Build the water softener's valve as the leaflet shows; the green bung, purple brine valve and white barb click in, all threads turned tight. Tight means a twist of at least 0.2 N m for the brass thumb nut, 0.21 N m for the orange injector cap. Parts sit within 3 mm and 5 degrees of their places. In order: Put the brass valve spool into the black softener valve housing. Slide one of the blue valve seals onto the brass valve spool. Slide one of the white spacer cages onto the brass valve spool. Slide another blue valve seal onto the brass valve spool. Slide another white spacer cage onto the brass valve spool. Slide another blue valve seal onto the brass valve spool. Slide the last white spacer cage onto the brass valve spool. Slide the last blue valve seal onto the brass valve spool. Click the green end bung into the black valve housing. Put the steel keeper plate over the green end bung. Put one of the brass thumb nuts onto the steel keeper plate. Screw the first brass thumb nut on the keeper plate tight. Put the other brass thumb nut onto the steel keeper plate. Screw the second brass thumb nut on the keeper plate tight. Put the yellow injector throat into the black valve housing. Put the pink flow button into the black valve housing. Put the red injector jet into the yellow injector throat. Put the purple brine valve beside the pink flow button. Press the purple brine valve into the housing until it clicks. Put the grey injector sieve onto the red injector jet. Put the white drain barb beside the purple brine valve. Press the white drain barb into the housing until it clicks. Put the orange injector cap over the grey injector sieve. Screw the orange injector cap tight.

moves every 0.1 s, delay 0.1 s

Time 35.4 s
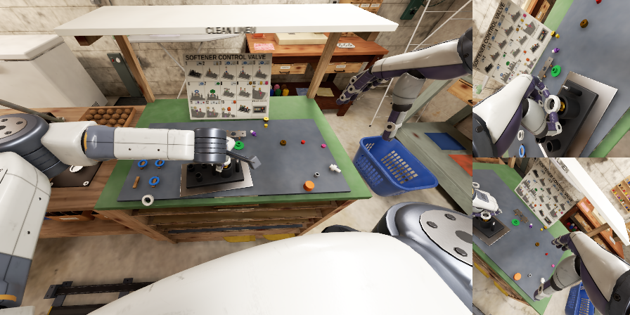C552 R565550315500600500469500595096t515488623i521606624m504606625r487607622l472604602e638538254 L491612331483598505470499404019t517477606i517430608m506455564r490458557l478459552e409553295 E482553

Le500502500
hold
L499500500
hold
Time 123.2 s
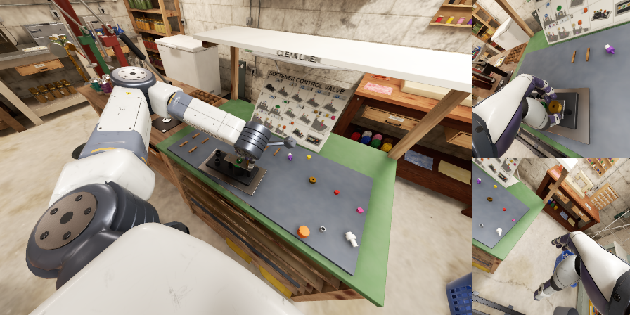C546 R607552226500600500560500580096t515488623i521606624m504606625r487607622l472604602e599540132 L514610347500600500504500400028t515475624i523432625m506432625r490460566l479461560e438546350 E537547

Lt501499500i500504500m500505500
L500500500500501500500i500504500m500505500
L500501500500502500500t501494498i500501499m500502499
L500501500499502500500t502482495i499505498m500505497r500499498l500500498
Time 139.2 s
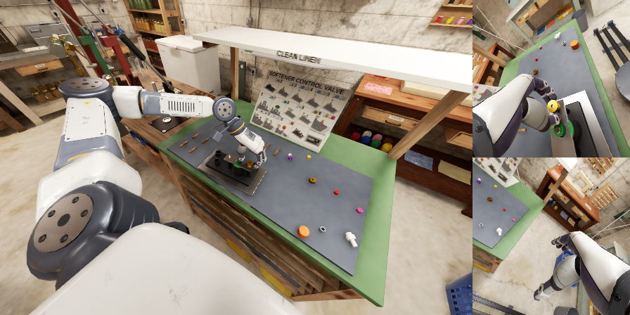C546 R607552226500600500560500580096t515488623i521606624m504606625r487607622l472604602e598540132 L514611346499600500403499525027t514475624i523434625m506433624r490458558l478459553e415548340 E537547

L500500500501459499500
L500500500501459500500r500500504l500500502
L500499500501459500500r500500502
L501499501501457500500r500500502l501500502
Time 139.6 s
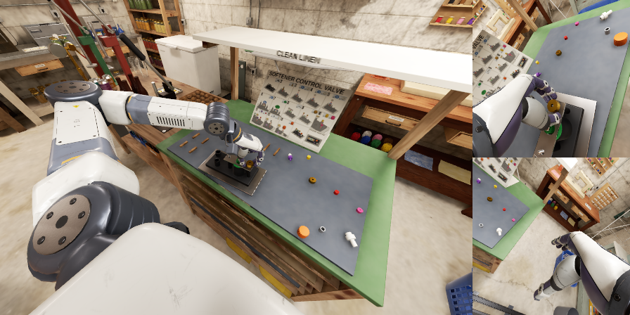C546 R607552226500600500560500580096t515488623i521606624m504606625r487607622l472604602e598540132 L514611346499600500403499477028t514475625i524432626m506432625r490460563l478460556e410549337 E537547

L501499501501456499500r500500502
L501500501500451499500r500500502l500500502e530494518
L500500501500447500500
L500500501500443501500
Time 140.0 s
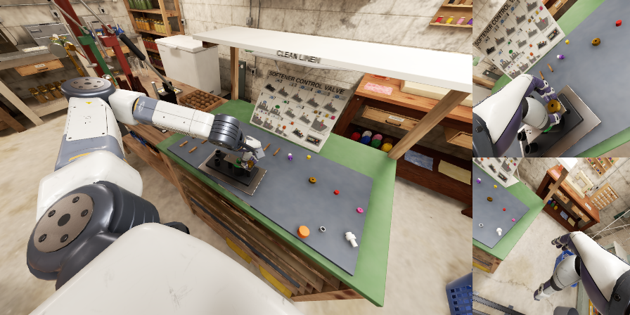C546 R607552226500600500560500580096t515488623i521606624m504606625r487607622l472604602e598540132 L514611347500600499433500426028t514475625i524432626m506432625r490459565l479460558e416548341 E537547

L500500500501442501500e565492525
L500500500501457501500l501500501
L500499500501478501500
hold
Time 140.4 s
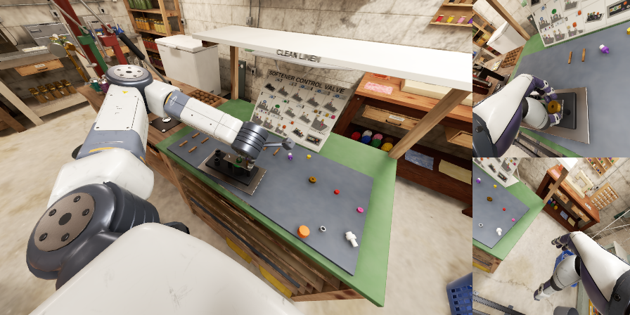C546 R607552226500600500560500580096t515488623i521606624m504606625r487607622l472604602e598540132 L514610347501600500501500400028t514475625i524432626m506432625r490459566l479461559e436545349 E537547

hold
hold
hold
Lt501496500i500503500m500502500
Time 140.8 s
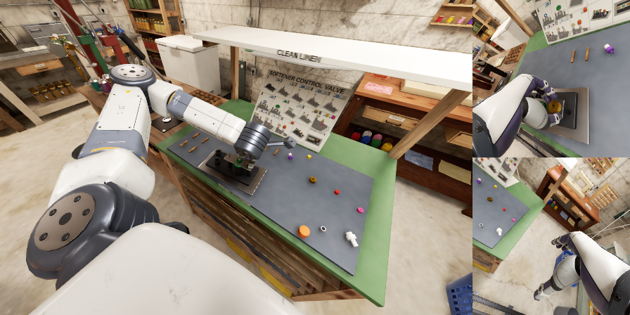C546 R607552226500600500560500580096t515488623i521606624m504606625r487607622l472604602e599540132 L514610347501600500504500400028t514475625i524432626m506432625r490459566l479461560e438545350 E537547

L500500500500501501500t501493500i500506500m500505500
Lt501496500i500506500
L500500501500501500500t500499499i500505499m500505500
L500501501500502500500t500492498m500501499
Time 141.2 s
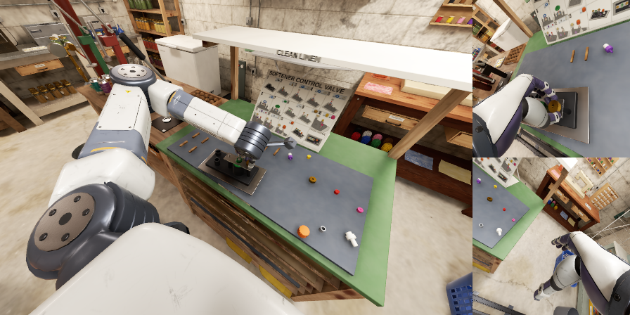C546 R607552226500600500560500580096t515488623i521606624m504606625r487607622l472604602e599540132 L514610347500600500503500400021t515473625i524437626m506436625r490459566l479461560e439544350 E537547

L500501500500506500500t501480494i499508497m500505497r500500497l500500498
L500500500499524500500t503470489i498511496m500509495
L500500500499544500500t503469488i498513495m500511495r500500497l501500497
L500500501500555499500r500500497e440506476
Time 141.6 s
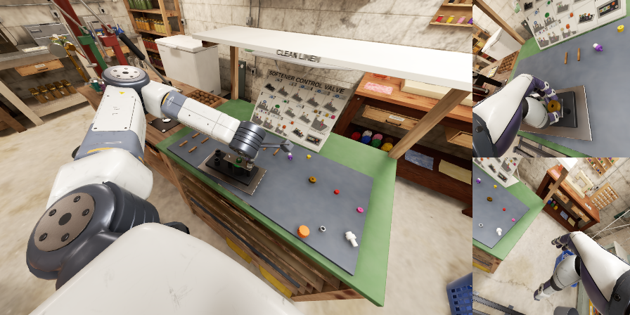C546 R607552226500600500560500580096t515488623i521606624m504606625r487607622l472604602e598540132 L514610347499600499482499402018t514471624i524438625m506438624r490460564l479460558e434545349 E537547

L500500501500556499500t504471489r500500497l501500498
L500500501500553499500r500500497l500500498e458500476
L501500500500548499500i497514495r500500497l500500498
L501500500500544499500
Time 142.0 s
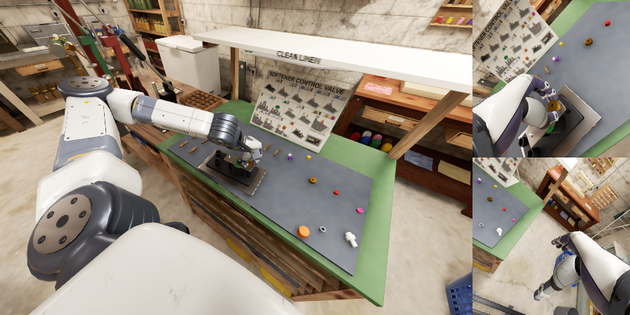C546 R607553226500600500560500580096t515488623i521606624m504606625r487607622l472604602e598540132 L514611347499600500421499439017t515470624i525438625m507438624r490460560l479460555e415548340 E537547

L500500500499542499500r500499497l500499498
L500500500499541499500
L501500500500540499500
L501500499500541499500t505472489r499499498l500499498
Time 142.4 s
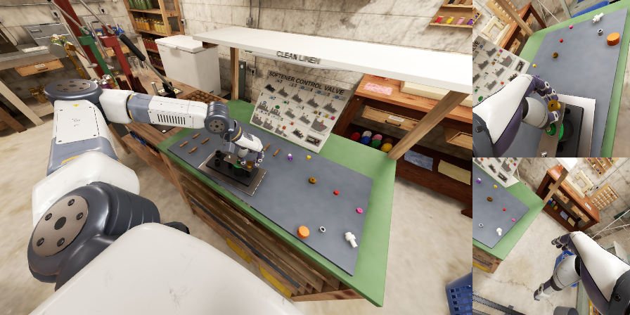C546 R607553226500600500560500580096t515488623i521606624m504606625r487607622l472604602e598540132 L514611346499600500400499491017t514470624i525438625m507437624r491459558l479459553e410548337 E537547

L501500499500542499500e514506510
L501500499500546500500
L500500499500552500500r500498499
L500500498500557500500
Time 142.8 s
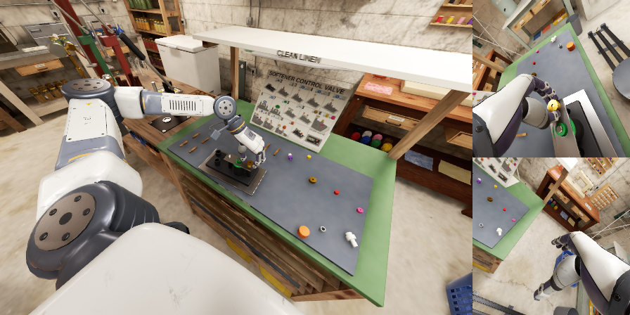C546 R607552226500600500560500580096t515488623i521606624m504606625r487607622l472604602e599540132 L514611346500600501412500547017t515470624i525438625m507438624r490458556l478459551e415549340 E537547

L500500498499559500500
L500500498499559500500e549498519
L499500498500559501500
L499500498500560501500e552493513
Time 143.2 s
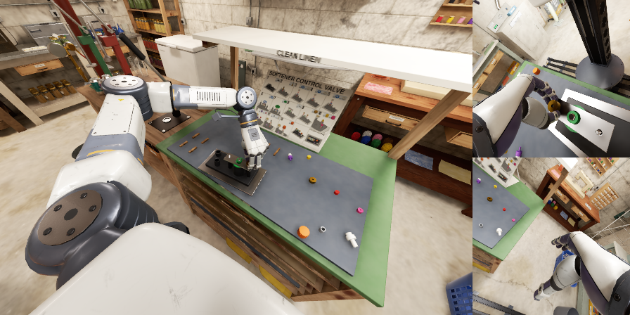C546 R607552226500600500560500580096t515488623i521606624m504606625r487607622l472604602e598540132 L514611346501600500472501596017t515470624i525438625m507438624r490457555l478458551e432550348 E537547

L499500498500559501500
L499499499500549501500t506471489e539495506
Re500500500 L499499499501528501500
L498500499501510501500
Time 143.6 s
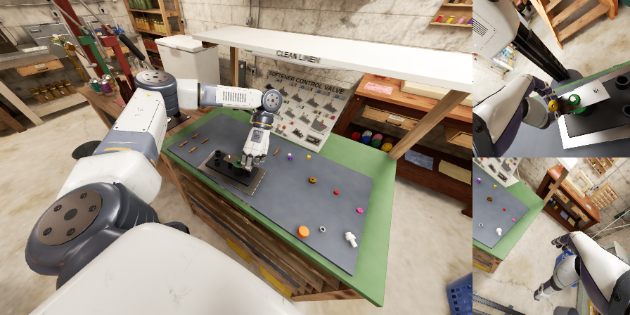C546 R607553226500600500560500580096t515488623i521606624m504606625r487607622l472604602e598540132 L514611346500600499542501591017t516470624i525438625m507438624r490457555l478458551e449549352 E537547

L498500499
hold
Lt502476492i497511496m499508497
L498500499501495500500t501491498i499504499m500503499
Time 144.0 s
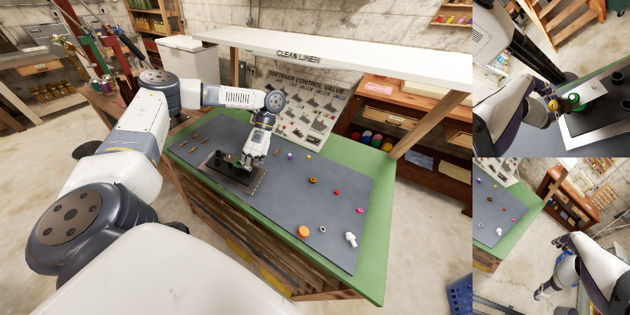C546 R607552226500600500560500580096t515488623i521606624m504606625r487607622l472604602e598540132 L514611346500600499545500589017t517471624i525438625m507438624r490457555l478458551e451548352 E537547

L498500499501489500500t500501500i500499500m500499500e492497499
L499500499500472500500t501503500i501497500m500497500
L499500500500455501500t501504500i500495500m500495500
L499500500500444501500i500496500m500496500e455501491
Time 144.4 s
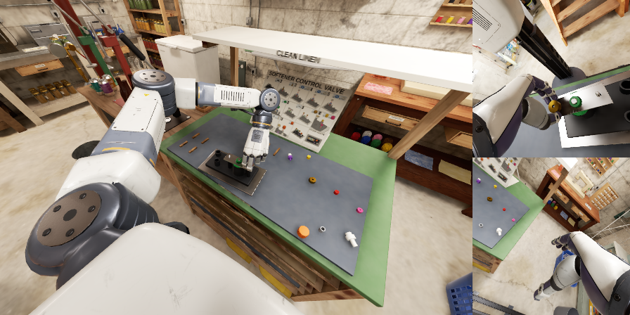C546 R607552226500600500560500580096t515488623i521606624m504606625r487607622l472604602e598540132 L514611346500600499522500598023t516474625i525436625m506436624r490457555l478458551e448548352 E537547

L499500500501442501500m500499500
L499500500501442500500i500498500m501500500r500501501l500501501
L500500501501441500500t499499499m500499500r500501502l501502503e450499481
L500500501501440500500i499499500m500498501r500502506l500502505
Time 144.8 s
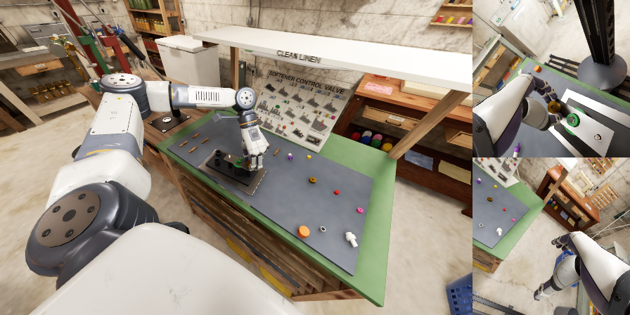C546 R607552226500600500560500580096t515488623i521606624m504606625r487607622l472604602e599540132 L514611346499600500448500585028t517476625i525433625m507434624r490457556l478459552e431549348 E537547

L500500501501441499500t499499500r500501504l500501503
L500500500500446499500r500501506l500500502
L500499500500452499500r500501505l501500502
L500499500500457499500t499499500
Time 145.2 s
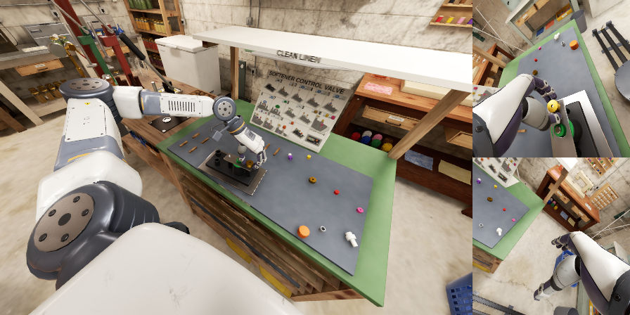C546 R607552226500600500560500580096t515488623i521606624m504606625r487607622l472604602e599540132 L514611346499600499404499527028t516475625i524432625m507432625r490459562l478461556e415549340 E537547

L501500500501459499500e489498492
L500500500501459500500r500500501l500500502
L500499500501459500500
L500500500500457500500l500500502
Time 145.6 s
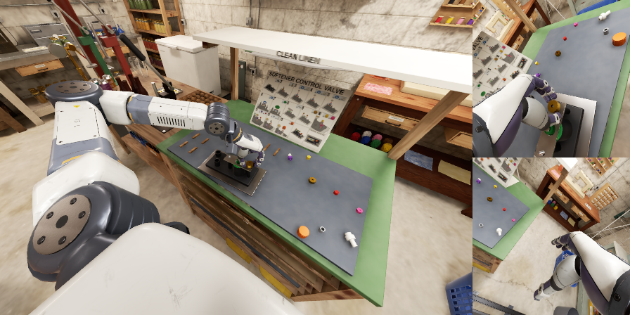C546 R607553226500600500560500580096t515488623i521606624m504606625r487607622l472604602e598540132 L514611346499600500404499471028t515475625i524432625m507432625r490460566l479461558e410549337 E537547

L501500501501456499500
L501500502501452500500
L500500501500447500500e544494523
L500499500500444500500
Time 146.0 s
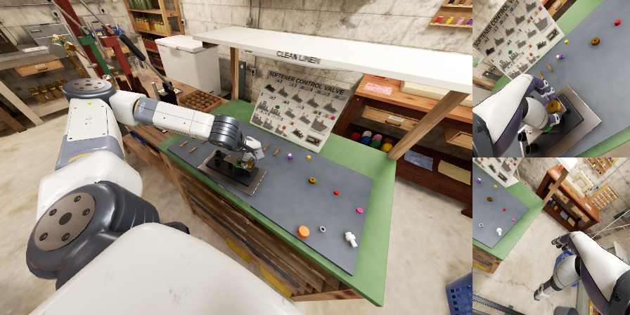C546 R607553226500600500560500580096t515488623i521606624m504606625r487607622l472604602e598540132 L514611347500600499439500421028t515475624i524432625m507432625r490460566l479461559e415549341 E537547

L500499501501442501500
L500499500501455501500
L500500500501477502500
hold
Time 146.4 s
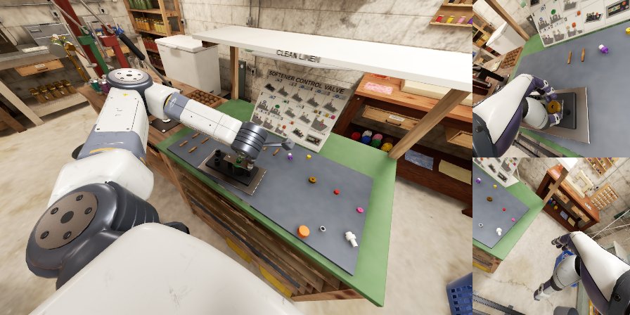C546 R607552226500600500560500580096t515488623i521606624m504606625r487607622l472604602e598540132 L514610347501600500501500400028t515475624i524432625m507432625r490460566l479461559e435547349 E537547

hold
hold
Li500504500m500505500
L501500500499501500500
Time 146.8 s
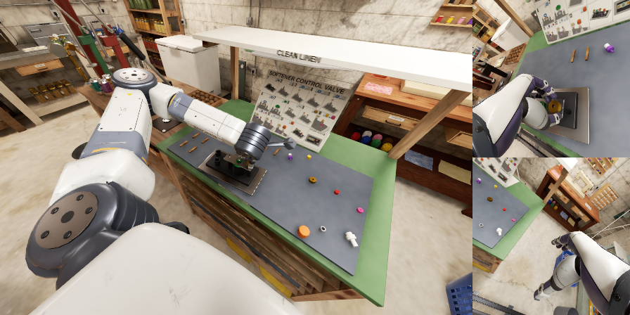C546 R607552226500600500560500580096t515488623i521606624m504606625r487607622l472604602e599540132 L514610347500600501503501400028t515475625i524432625m507432625r490460566l479461559e438547350 E537547

Li500504500m500505500
L500500500500501500500i500504500m500504500
L500500500500502500500t501494499i500501500m499502499
L500500500500506500500t501484496i499505498m499506497r500500498l500500498e495497498
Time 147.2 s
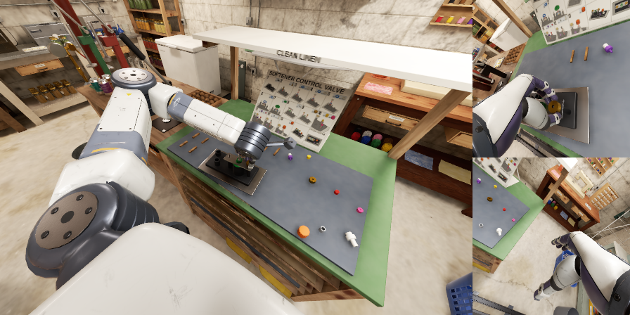C546 R607552226500600500560500580096t515488623i521606624m504606625r487607622l472604602e599540132 L514610347500600500502500400022t515475625i524437625m507438626r490460566l479461559e438547350 E537547

L500500500500524500500t502479494i498508497m499508496r500500497l501500497
L500500500500543500500
L499500500500554499500t502479493i499509497m500510496r500500497l501499497e441503476
Re500500500 L500500500500557499500t501476492i499511497m500511496r500500497
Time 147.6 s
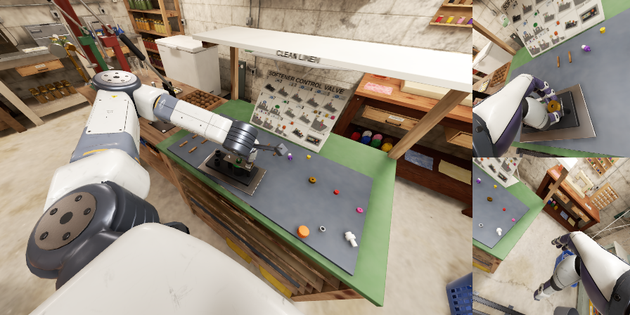C546 R607552226500600500560500580096t515488623i521606624m504606625r487607622l472604602e598540132 L514611347499600500464499407018t516471624i523438625m506439624r490460563l479461557e429547347 E537547

L500500500500553499500t501474491i498513496m500512495l500500498
L501500500499548499500t500475491r500500497l500500498e471502481
L501500499499544499500l500500498
L500500499499542499500
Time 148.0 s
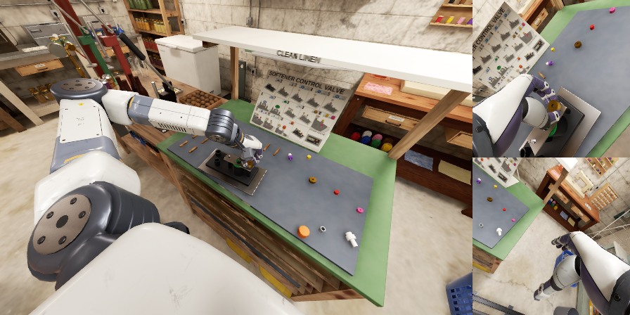C546 R607552226500600500560500580096t515488623i521606624m504606625r487607622l472604602e599540132 L514611347499600500412499452017t516471624i523438625m506439625r490460560l479460554e412548338 E537547

L500501499500541499500t500474490r500499498l500499498
L500500500500541500500
L500500499500542500500
L500500499500542499500r499499499l500499499e514506510
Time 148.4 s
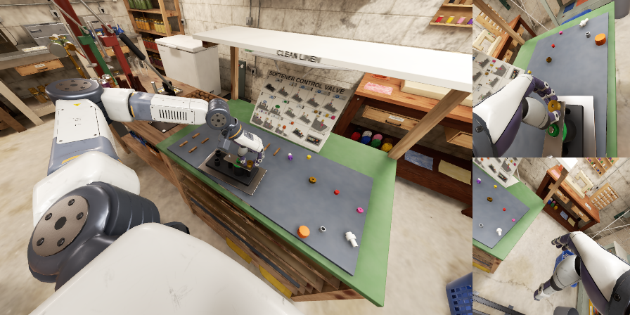C546 R607552226500600500560500580096t515488623i521606624m504606625r487607622l472604602e599540132 L514611347499600500400499506017t516470624i523438625m506439625r491459557l479459552e411548337 E537547

L500500499500546499500
L500500499499552500500
L500500499499558500500t499478492i499511496m500511495r500499499
L500500499500559500500t499477492i499512496m500512495
